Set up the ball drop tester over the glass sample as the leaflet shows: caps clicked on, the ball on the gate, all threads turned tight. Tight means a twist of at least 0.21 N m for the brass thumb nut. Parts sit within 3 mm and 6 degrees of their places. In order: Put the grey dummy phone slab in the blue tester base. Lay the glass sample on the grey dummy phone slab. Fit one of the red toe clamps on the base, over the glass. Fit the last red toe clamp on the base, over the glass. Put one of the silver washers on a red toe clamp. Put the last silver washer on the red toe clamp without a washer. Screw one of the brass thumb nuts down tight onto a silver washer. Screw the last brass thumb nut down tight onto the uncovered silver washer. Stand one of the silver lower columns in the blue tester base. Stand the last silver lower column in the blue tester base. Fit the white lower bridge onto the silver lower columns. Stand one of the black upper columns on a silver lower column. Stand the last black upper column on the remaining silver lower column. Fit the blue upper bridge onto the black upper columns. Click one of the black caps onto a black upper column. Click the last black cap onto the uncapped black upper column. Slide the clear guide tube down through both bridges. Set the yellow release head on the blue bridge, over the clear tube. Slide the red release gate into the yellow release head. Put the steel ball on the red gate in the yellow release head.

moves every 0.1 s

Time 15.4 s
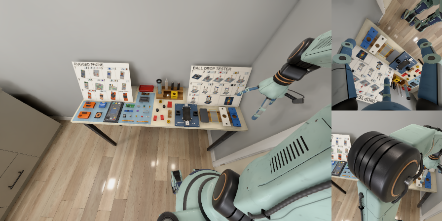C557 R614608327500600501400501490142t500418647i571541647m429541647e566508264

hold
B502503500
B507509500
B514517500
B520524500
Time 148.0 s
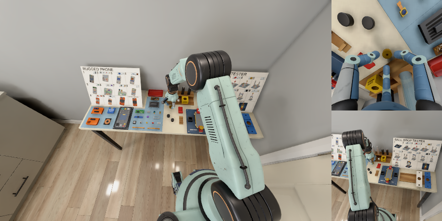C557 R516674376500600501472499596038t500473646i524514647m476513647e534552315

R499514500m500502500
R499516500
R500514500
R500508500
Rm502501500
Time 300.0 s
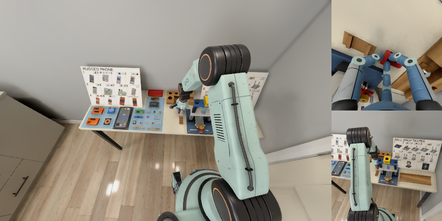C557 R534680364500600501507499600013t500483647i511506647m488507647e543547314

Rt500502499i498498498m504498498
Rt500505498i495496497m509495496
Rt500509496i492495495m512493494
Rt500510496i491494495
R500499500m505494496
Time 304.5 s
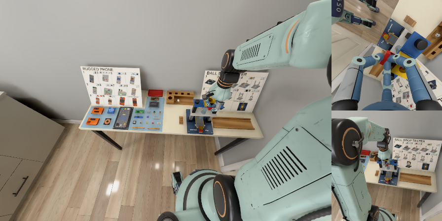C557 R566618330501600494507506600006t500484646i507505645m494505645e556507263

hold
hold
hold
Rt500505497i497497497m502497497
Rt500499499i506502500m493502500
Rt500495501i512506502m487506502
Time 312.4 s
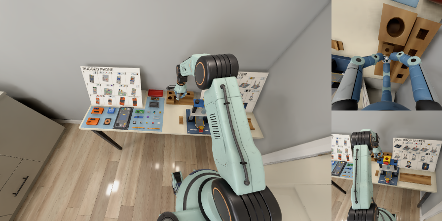C557 R532668390500600501536499593019t500483646i515509646m485508646e543554319

R512445487500496500500
R516443483500495500500
R520444479499495500500
R522447475499495500500
R524450472499494500500
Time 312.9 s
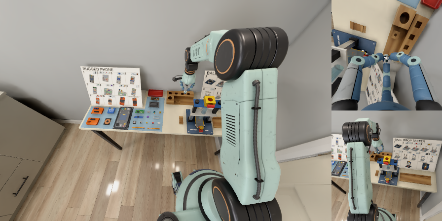C557 R540639381500600502528498596019t500483646i515509646m485508646e548532303

R526452468499494500500
R528456466499494499500
R529461462499494499500
R531465459499494500500
R530473457499493500500
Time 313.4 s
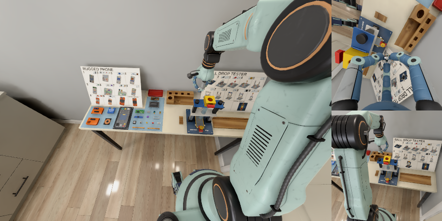C557 R555615362500600502517498599019t500483646i515509646m485508646e555514280

R529481457499494500500i486490491m515491491
R523492464498495499500
R515501474498496499500
R507504487499497500500
hold
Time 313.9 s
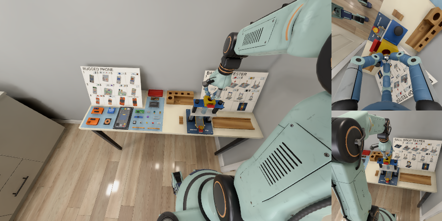C557 R566609343500600501507499600019t500482646i515508646m485508646e556508266

hold
hold
R500504501
R500508501
R500509500
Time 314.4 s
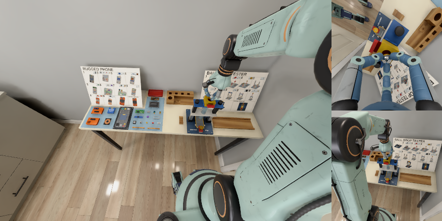C557 R567611343500600501506499600019t500482646i515508646m485508646e557508267

R500508500
R500506500
R500505500
hold
hold
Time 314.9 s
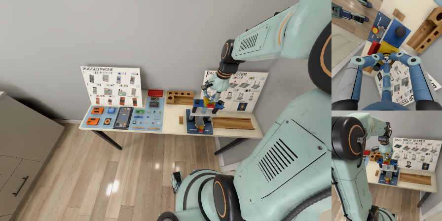C557 R567615343500600501506499600019t500482646i515508646m485508646e557509268

hold
R500500500t500506497i492495496m507495496
Rt500501500i499500500m501500500
Rt500498500i502501500m498501500
Rt500497500i503501500m497502500
hold
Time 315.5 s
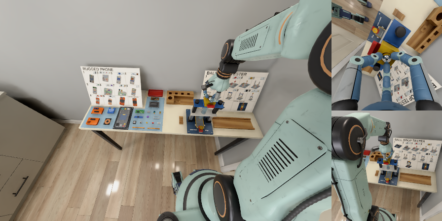C557 R567615343500600501506499600023t500480646i517509646m483509646e557509268

Rt500498500i502501500
Ri501502500m498501500
Rt500499500
Ri501501500
hold
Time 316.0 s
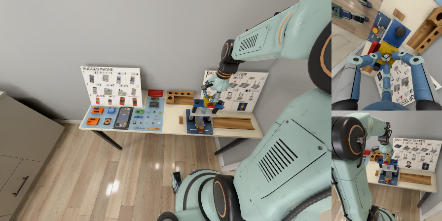C557 R567615343500600501506499600028t500478646i519511646m481511646e557509268

Rt500499500
hold
hold
hold
hold
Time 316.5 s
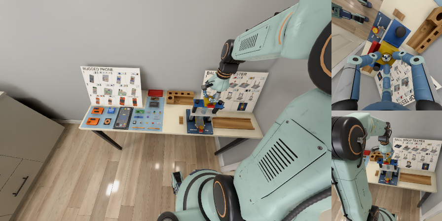C557 R567615343500600501506499600029t500477646i520511646m480511646e557509268

R500496500t500493500i506504500m494504500
R500491500
R500484499
R500478500
R501470500
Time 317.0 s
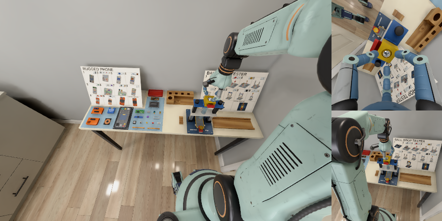C557 R566608343500600501506499600043t500470646i525515646m475515646e556508265

R502466499500501500500
R501468499
R499474499
R499486500
R499496501
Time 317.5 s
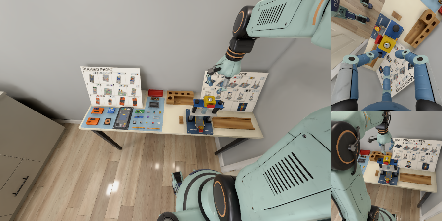C557 R567593343500600501507499600043t500470646i526515646m474515646e556506260

hold
R500500500
hold
hold
hold
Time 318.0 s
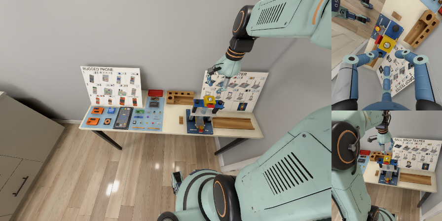C557 R567593343500600501507499600043t500470646i526515646m474515646e556506260

hold
hold
hold
hold
hold
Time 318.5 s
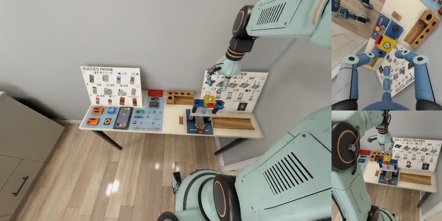C557 R567593343500600501507499600043t500470646i526515646m474515646e556506260

done
